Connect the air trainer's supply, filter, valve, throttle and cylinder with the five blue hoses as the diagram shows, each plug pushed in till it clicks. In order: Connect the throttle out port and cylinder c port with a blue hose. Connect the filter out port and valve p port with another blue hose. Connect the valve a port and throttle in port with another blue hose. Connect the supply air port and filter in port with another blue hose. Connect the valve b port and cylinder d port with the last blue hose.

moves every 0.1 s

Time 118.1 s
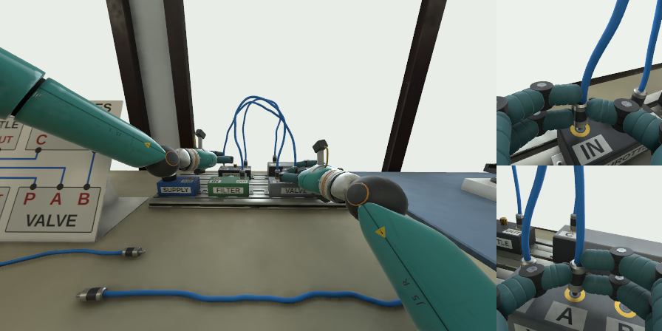C517 R530536361477509597596486524006t500486629i512509631m488509631e546552233 L477538392545517587589501454005t500513628i512494630m488489631e418483289

R499504503 L502504503
R500505502 L501505501
R500506501t500510494i500492495m500491495 L500505500
Rt500511494i500491495m500490495
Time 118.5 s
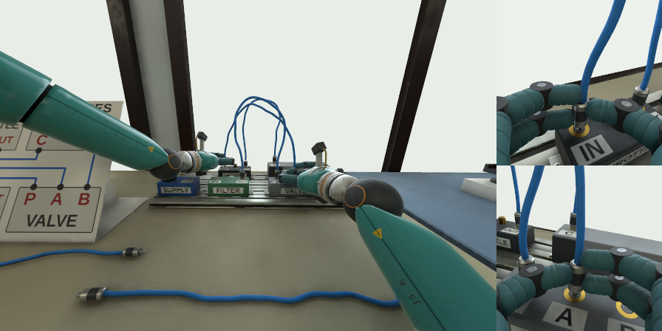C517 R530537362477509597596486524006t500486629i512509631m488509631e546552234 L477539393546517587589501454005t500513629i512494630m488489630e419485289

Rt500512493i500490494m500489494 L499503501
R499505500
hold
R500505501
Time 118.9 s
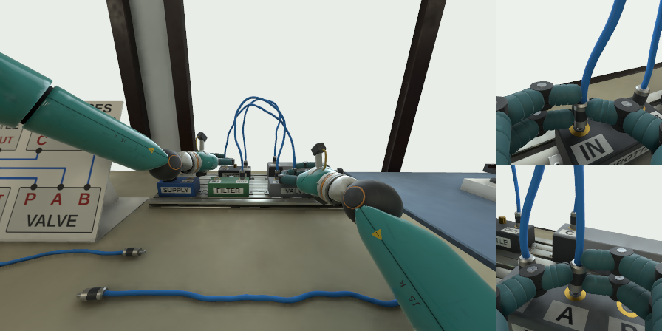C517 R530537362477509597596486524006t500486629i512509631m488509631e546552233 L477539393546517587589501454005t500513629i512494630m488489630e419486289

hold
hold
hold
L499503500
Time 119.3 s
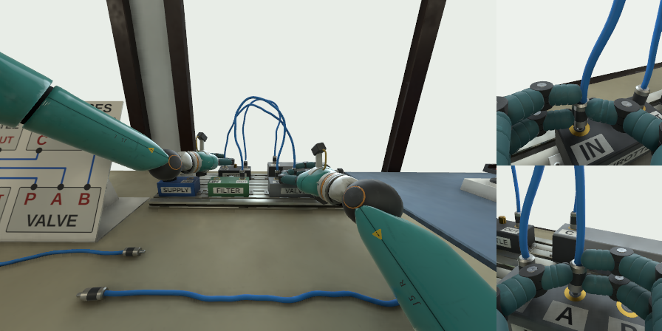C517 R530537362477509597596486524006t500486629i512509631m488509631e546552234 L477539393546517587589501454005t500513629i512494630m488489630e419486290

L499505500
L499508501
L499510501
L499512500
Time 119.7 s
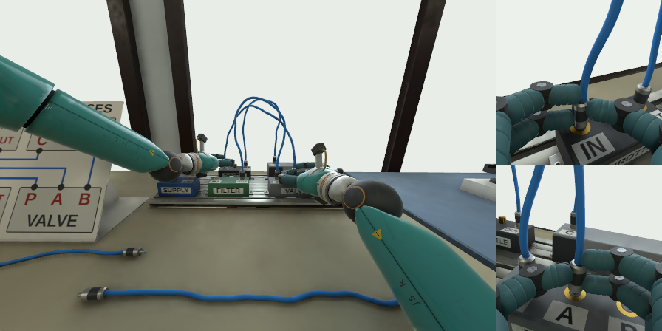C517 R530537362477509597596486524006t500486629i512509631m488509631e546552234 L477540393545516588589501454005t500514629i512494631m488489630e420487290

L499512500
L499513500
L499514499
L499514499
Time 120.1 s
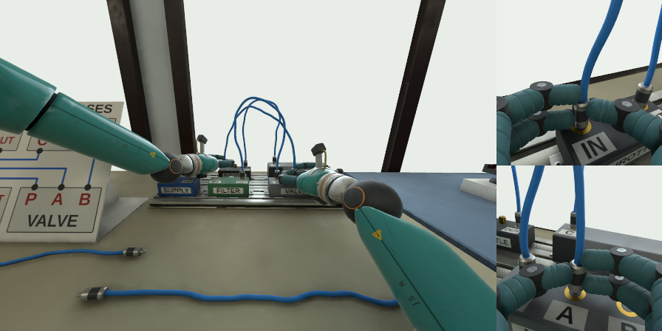C517 R530537362477509597596486524006t500486629i512509631m488509631e546552234 L477541393545516588589501454005t500514628i512494631m488489630e420488290

L499515499
hold
L499512500
hold
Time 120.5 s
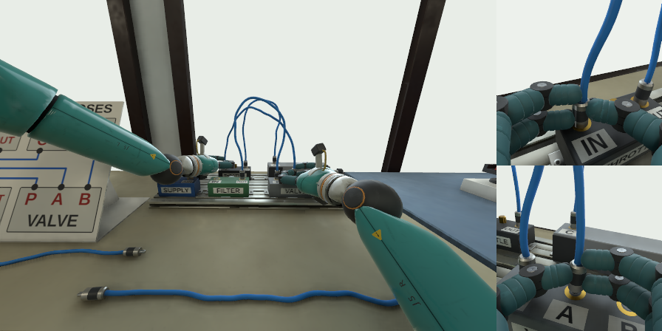C517 R530537362477509597596486524006t500486629i512509631m488509631e546552234 L477541393545516588589501454005t500514628i512494631m488489630e421489290

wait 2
R500506501 L499512499
R500508501
R500511501
R500512501
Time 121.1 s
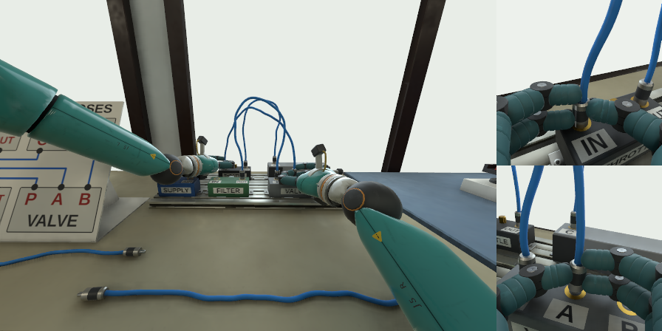C517 R530538362477508597596486524006t500486629i512509631m488509631e547552234 L477542393545516588589501454005t500514628i512494631m488489630e421489290

R500513501
R500514502
R500514502
R500515501
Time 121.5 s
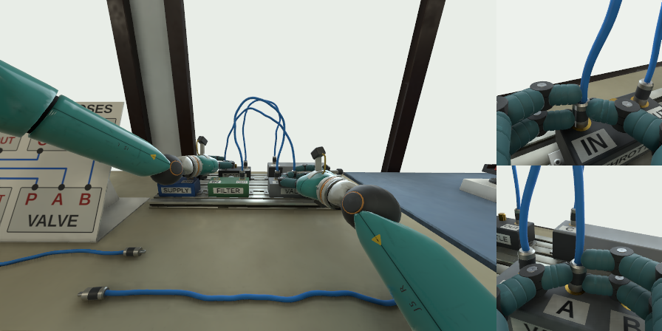C516 R530539362477508597596486524006t500486629i512509631m488509631e547552234 L477542393545516588589501454005t500514628i512494631m488489630e421489290

R500512501
R500513501
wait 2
R500510501 L499509500
R500507501e494500499 L499506500
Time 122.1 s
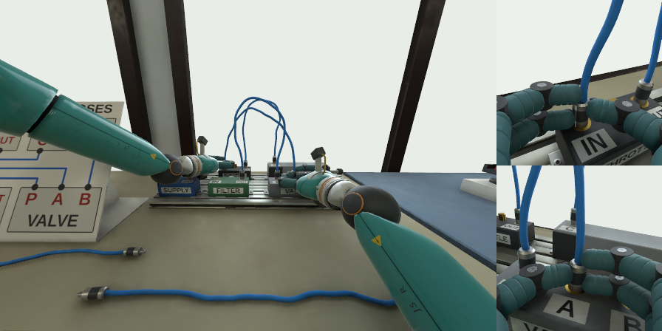C516 R530539362477508597596486524006t500486629i512509631m488509631e547552234 L477541393545516588589501454005t500514628i512494631m488489630e421488290

R500505501e491499499 L499505500
R499504501e493499499 L499503500
hold
hold
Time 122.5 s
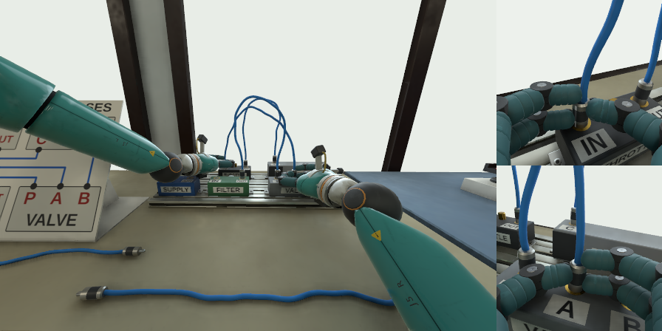C517 R530539362477509597596486524006t500486629i512509631m488509631e544552233 L477541393545517587589501454005t500514629i512494631m488489630e420487290

R500501501500500500500 L500501501
hold
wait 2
R500500500 L500500500
hold
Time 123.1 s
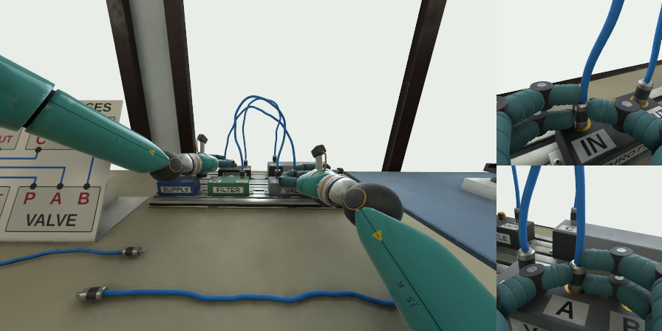C517 R530539362477509597596485524006t500486629i512509631m488509631e544552233 L477541393545517587589501454005t500514629i512494631m488489630e420487289

hold
hold
Lt500488494i500510494
Rt500510494i500493495m500491495 Lt500490495i500508495m500507496
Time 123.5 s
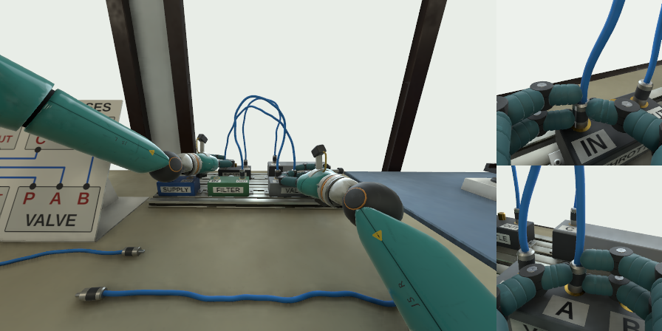C517 R530538361477509597596485524006t500486629i512509631m488509631e544552232 L477541393545517587589501454005t500514629i512494631m488489630e420487289

Rt500503497i500501497m500500497 Lt500498498i500498498m500500498
Rt500495499i500509499m500508499 Lt500505500i500489500m500493500
Rt500493500i500511500m500511500 Lt500507501i500487500m500491501
Rt500492501i500510501m500511501 Lt500508502i500487500m500490502
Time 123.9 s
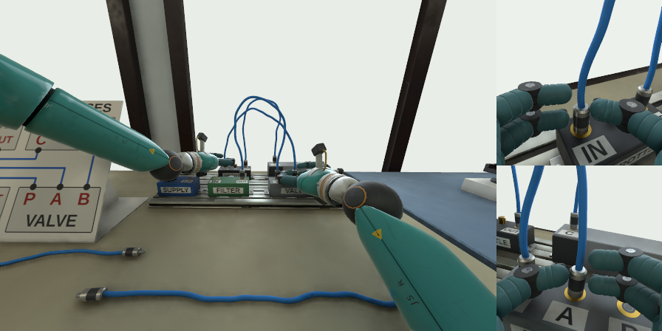C517 R530537362477508597596485524015t500483629i512515630m488514630e544552233 L477540393545516588589501454015t500517629i512486630m488485630e420486289

Rt500495501i500506501m500506501 Li500493500m500495501
Rt500498500i500502500 Lt500502500
hold
Li500501500
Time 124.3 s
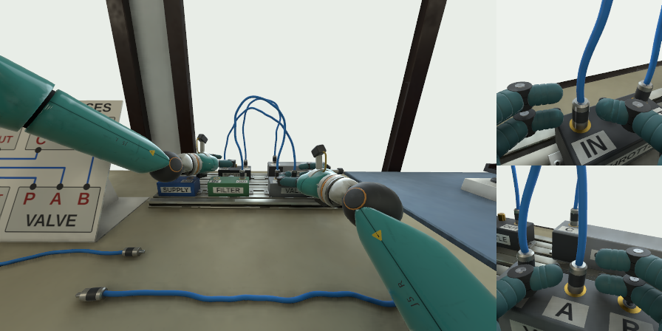C517 R530538362477509597596485524025t500478629i512520631m488520631e544552233 L477541393545517587589501454025t500522629i512479631m488480631e420487289

Lt500499500
R503500494499497500500 L498499493499500501500
R506498483498493500500 L493495482498498501500
R511495475496489499500 L492492473496499502500
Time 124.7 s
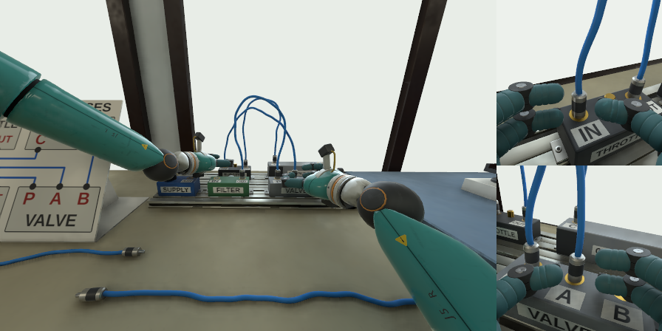C517 R532538357470511595594486531025t500478629i512520631m488520631e549553231 L475539387544520588589501455024t500521630i512480630m488480631e416483289

R514493473494486499500 L493492469494503503500
R515493474492484498500 L494492471493506504500
R515494477491484496500e548496503 L496495474493507504500
R514494479490484495500e544492507 L497496476492509504500
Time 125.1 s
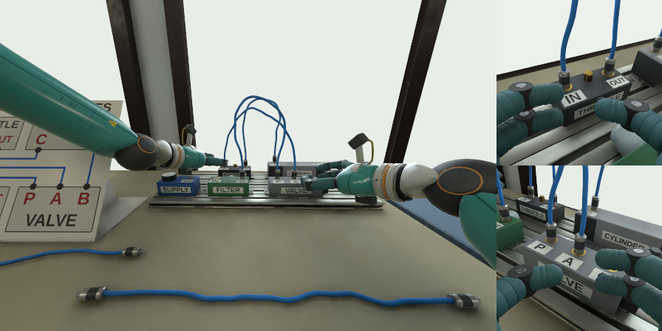C517 R537535345450524583583487554025t500478629i512520631m488520631e570553229 L473537375549531581585501448024t500521630i512480630m488480631e406471286

R514494481490484495500 L497497477492510505500
R514494483491485495500 L497497478493510506500
R514496483491485494500 L498499478492511506500
R513496484490485493500 L498499478492512506500
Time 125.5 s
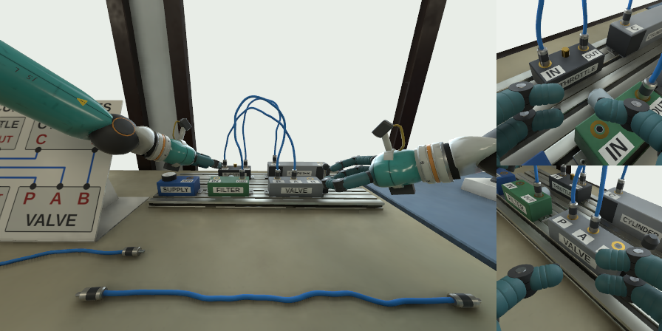C517 R542534338437538568570488571025t500478629i512520631m488520631e587548233 L472536366557543570577501437024t500521630i512480630m488480631e399464282

R512496484490486492500 L497498478493512506500
R512498484491486491500 L496500477493512507500
R512497484491486490500e521481515 L496500477493512508500
R511497484491487490500 L496500476492512509500
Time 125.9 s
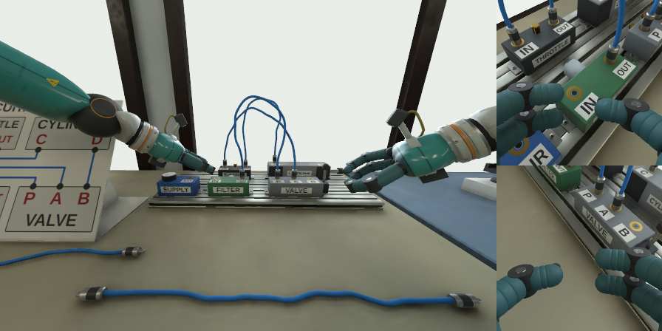C517 R548533329432558545549491587025t500478629i512520631m488520631e599539240 L471536354563558552563501422024t500521630i512480630m488480631e392463277

R510498484492488489500 L495499474492513510500
R510498483492489488500 L493499472493513510500
R509498482492489487500 L492500471493513511500
R508499481493490487500 L492500470493513512500
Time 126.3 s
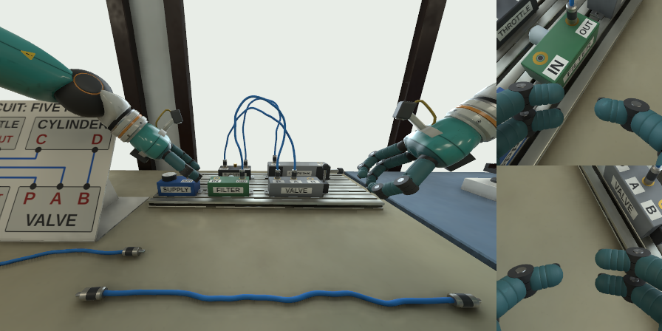C517 R552533322437572528534493594025t500478629i512520631m488520631e607530245 L468536343561571535549501413024t500521630i512480630m488480631e388460273

R508499481493492487500 L490500469493512513500
R508500481493494486500e518477506 L488501468494511514500
R507501482494495486500e522473504 L487501467495511514500
R507502481495496486500e521473502 L487501466495511515500
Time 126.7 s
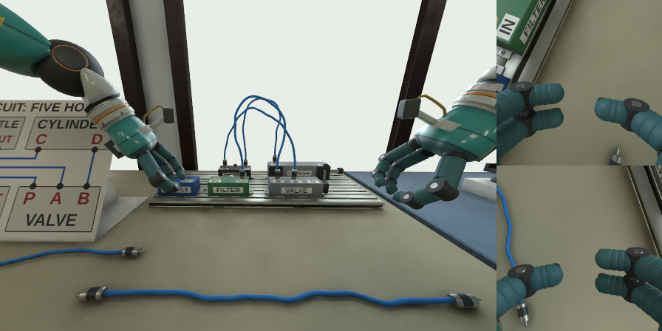C517 R556533312454588514523497597025t500478629i512520631m488520631e614520248 L462537326548586516530501405024t500521630i512480630m488480631e387453270

R507502480495497487500e518473501 L486501465495510516500
R507503480495497487500e516473501 L486500465495509516500
R507504480496497486500e514474502 L486501465496508516500
R508506480496497486500e512475502 L487503465496508517500
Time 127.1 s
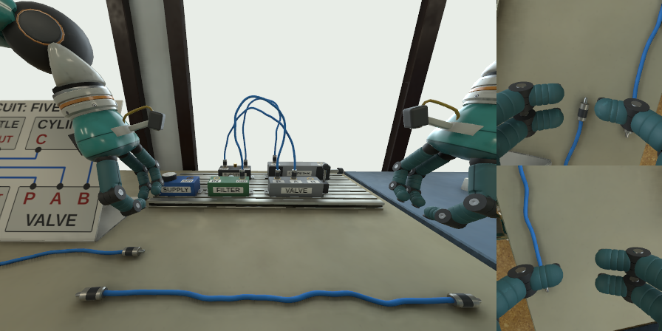C517 R560535303474596506518498598025t500478629i512520631m488520631e622509248 L455537310526596505517500401024t500521630i512480630m488480631e387445268

R508506480496497486500e510476502 L487502465497508517500
R508508480496497486500e508477503 L488503466498507517500
R508511479497496485500e506480504 L488506467498507518500
R508512482497494486500e503483506 L489509472498507516500
